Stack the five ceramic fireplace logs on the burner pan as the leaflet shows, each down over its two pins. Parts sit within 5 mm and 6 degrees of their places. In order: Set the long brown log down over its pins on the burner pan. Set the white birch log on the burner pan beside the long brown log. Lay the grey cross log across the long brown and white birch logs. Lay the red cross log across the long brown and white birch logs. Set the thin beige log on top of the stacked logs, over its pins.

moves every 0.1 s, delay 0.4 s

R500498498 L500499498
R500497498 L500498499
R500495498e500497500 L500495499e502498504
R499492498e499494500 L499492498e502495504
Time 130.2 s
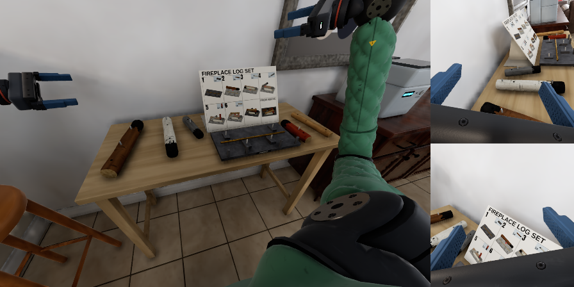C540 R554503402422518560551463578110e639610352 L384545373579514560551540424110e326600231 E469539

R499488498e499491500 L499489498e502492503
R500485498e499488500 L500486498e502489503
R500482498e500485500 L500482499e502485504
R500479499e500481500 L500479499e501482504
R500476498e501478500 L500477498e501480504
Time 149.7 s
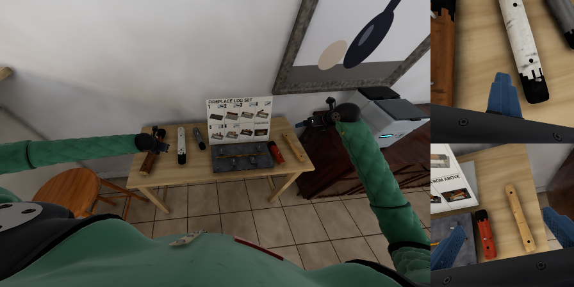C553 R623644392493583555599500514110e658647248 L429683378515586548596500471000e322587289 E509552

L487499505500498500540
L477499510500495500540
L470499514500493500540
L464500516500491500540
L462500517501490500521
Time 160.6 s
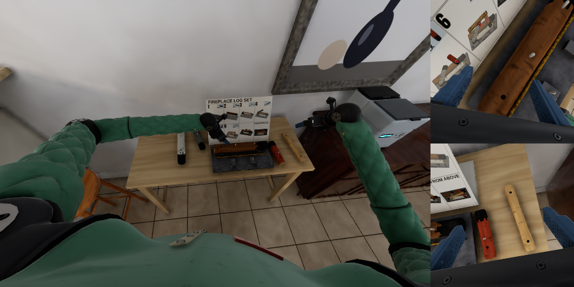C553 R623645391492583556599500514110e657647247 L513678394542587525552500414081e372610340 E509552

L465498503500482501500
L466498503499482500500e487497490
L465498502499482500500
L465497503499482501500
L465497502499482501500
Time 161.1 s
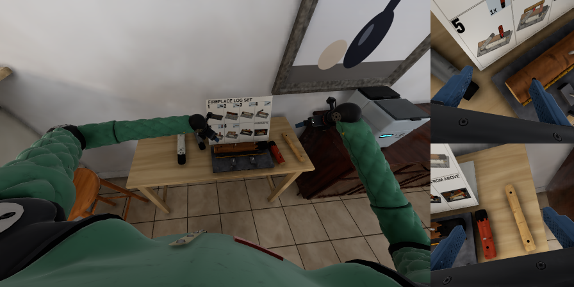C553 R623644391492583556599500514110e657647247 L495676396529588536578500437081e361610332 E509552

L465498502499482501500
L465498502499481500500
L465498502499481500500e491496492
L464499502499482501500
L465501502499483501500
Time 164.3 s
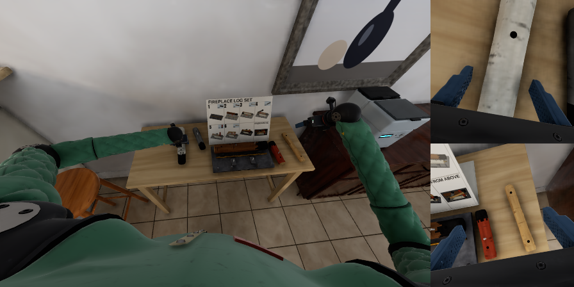C553 R623644391493583555599500514110e658647247 L443703401493591542599500517081e346613312 E509552

L500499500500500500460
L500499499500500500460
hold
L500498499500500500460
L500498499500500500490
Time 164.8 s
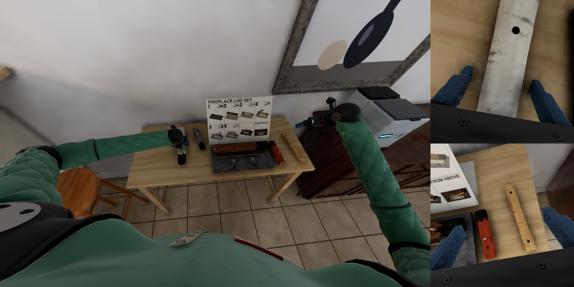C553 R623644391493583555599500514110e658647248 L443705401493591542599500517081e347615312 E509552

L500498499500500500490
L500498499500500500490
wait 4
L501489498
L502479496e499492506
L506468491
L512461484500502500500
L519458477500507500500
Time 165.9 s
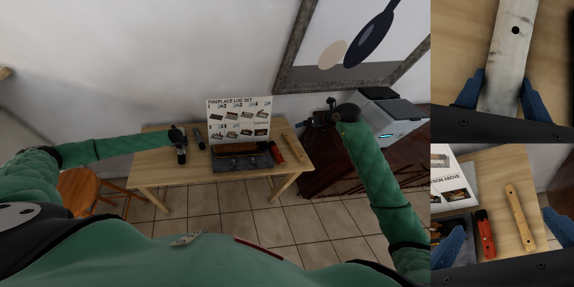C553 R623644391493583555599500514110e658647248 L443705401493591542599500517049e347615312 E509552

L523461473500511500500
L526467472500515500500
L526473473500517500500e500492505
L527477474501518500500e502493507
L529478475501519500500e504495508
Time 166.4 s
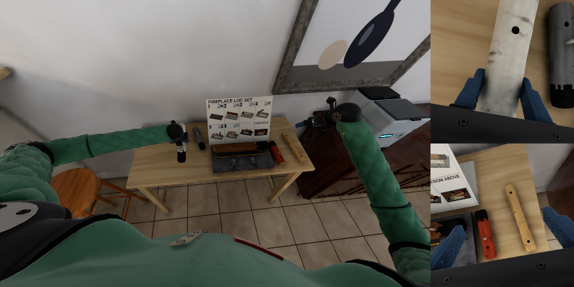C553 R623644391493583555599500514110e658647247 L448689395495591542599500512049e344609312 E509552

L530481475500519500500e507499509
L531483477500518500500e509500511
L532486478500517500500e512503513
L535487479500518500500e515504516
L536490481500518500500e517506517
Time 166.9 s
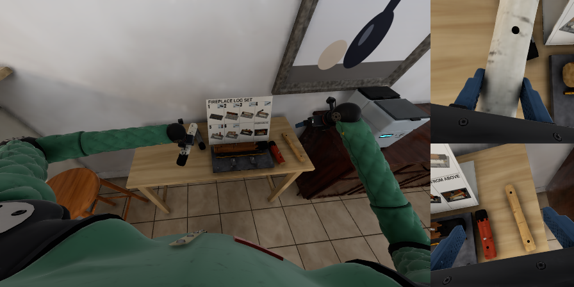C553 R623644391493583555599500514110e658647248 L463676382508590542598500481049e342605314 E509552

L538492482500518499500e520507518
L539494484500518499500e523508520
L539496486500518500500e525507522
L538498488500518500500e527507522
L539499490500518500500e528507522
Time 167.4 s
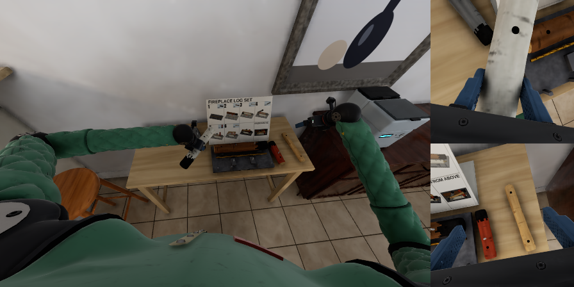C553 R623644391493583555599500514110e658647248 L481669371521591537586501450049e348606320 E509552

L540500492500518499500e531507522
L540502494500518499500e532506522
L539504496500518500500e533505523
L539504499500518500500e535503523
L538505501500518499500e535502522
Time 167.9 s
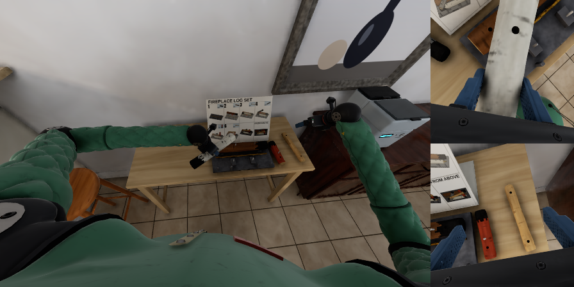C553 R623644391493583555599500514110e657647248 L502669364532591527564500424049e360609331 E509552

L538507503501518499500e536502521
L537512504501517500500e538504519
L538515506500515500500e540505518
L533519506500511499500e536508513
L524521506500506499500
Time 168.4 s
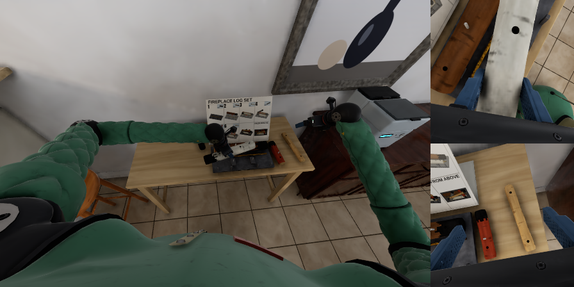C553 R623644391493583555599500514110e657647247 L524672364539591514535500406049e377612343 E509552

L513520504500503500500
L506516501
L500508500
L499501499
hold
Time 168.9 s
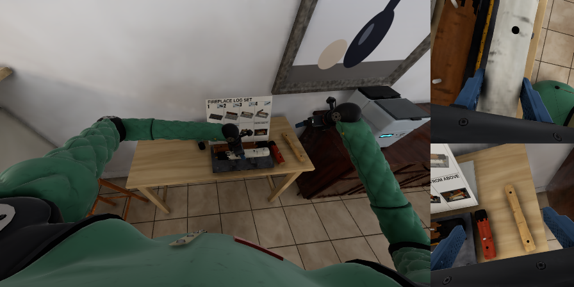C553 R622644391492583555599500514110e657647247 L542682367542591505512500401049e394615350 E509552

hold
hold
hold
L498497499
L497497499
